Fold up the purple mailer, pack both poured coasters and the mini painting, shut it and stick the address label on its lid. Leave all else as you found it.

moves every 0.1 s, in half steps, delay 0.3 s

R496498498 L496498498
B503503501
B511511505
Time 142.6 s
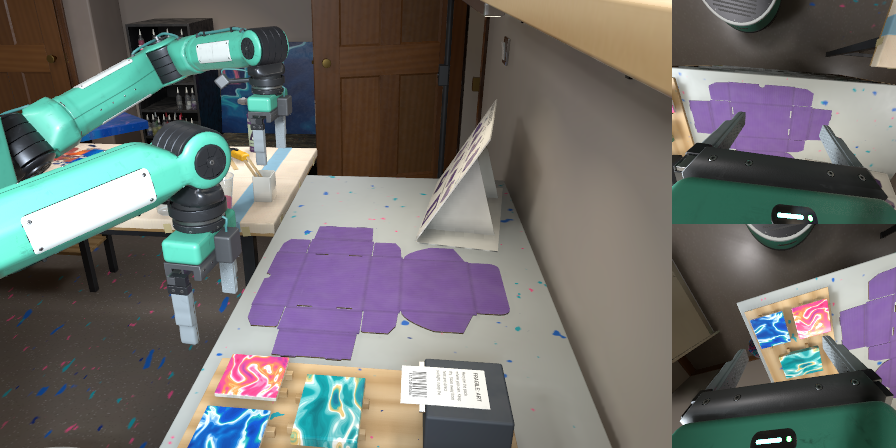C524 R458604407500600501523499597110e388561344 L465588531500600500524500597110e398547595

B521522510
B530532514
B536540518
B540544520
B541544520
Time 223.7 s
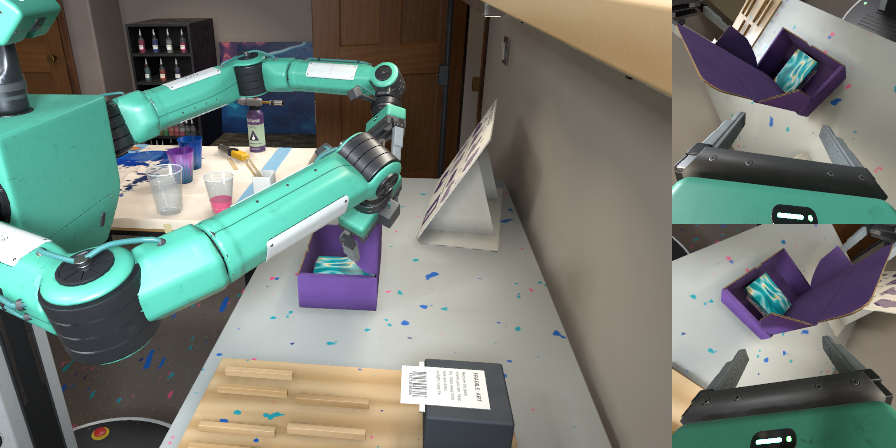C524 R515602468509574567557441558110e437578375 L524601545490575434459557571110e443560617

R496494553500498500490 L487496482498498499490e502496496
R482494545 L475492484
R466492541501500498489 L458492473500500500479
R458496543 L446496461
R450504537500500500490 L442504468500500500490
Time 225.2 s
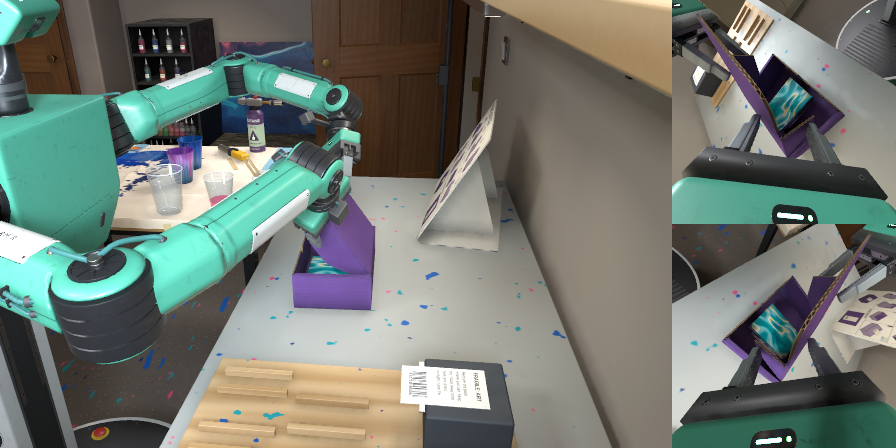C524 R494612490508574567556442559068e438580376 L498612530492575434458558570068e433562628

R498500499 Le506492494
hold
hold
hold
hold
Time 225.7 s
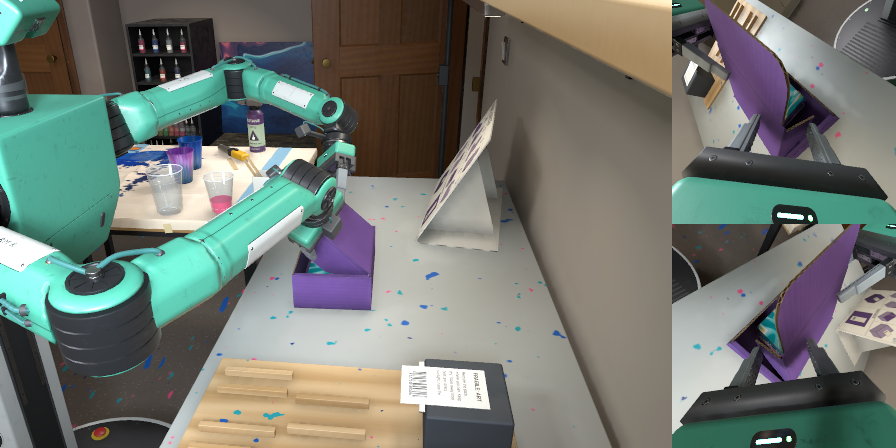C524 R492618490508574567556441559066e437583375 L496617530491575434459558571068e432564628

hold
L499498497
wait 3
L510504494507512490505
R497494496497498501500 L521510491514524483511
R499468481488490500500 L528514486519530478500
R499436465478480499500 L527516488519528478505
R489416469470474500503 L526514489517528477500
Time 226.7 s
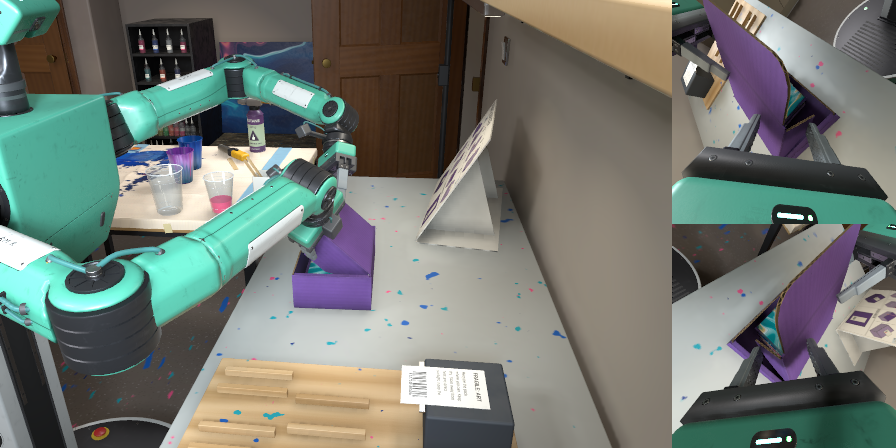C524 R492617490508574566556442559066e437582375 L498618529491577437465557575078e436563625

R480416487468474501500 L524516490517528477506
R474420511467474498500 L526516489519528478500
R467426528469474499460 L524520490518526480500e531488460
R462444545468474501460 L515534492512518486500e522500473
R460464560468476501460e523438599 L502546496e514514487
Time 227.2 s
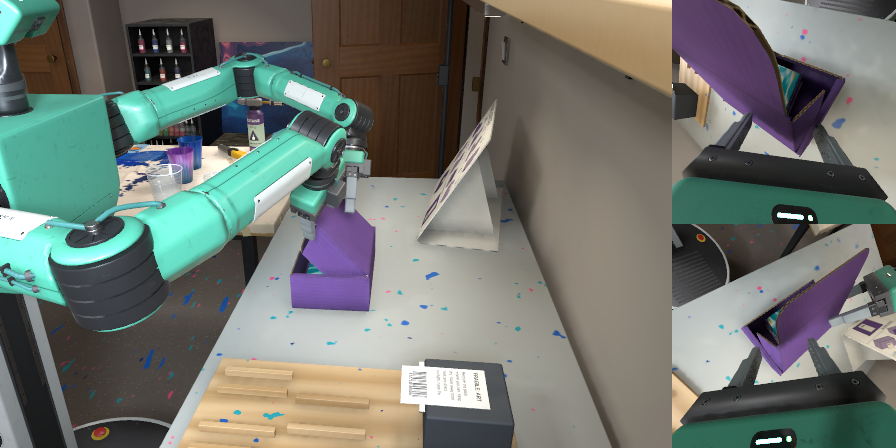C524 R490601485496587549543457580068e441565383 L506622526493588452497548588091e444561616

R463486573469476499500e522450610 L495536502e507514495
R467504578469474499500
R481530576469474499460
R493542567470478500460
R499532540482486499500
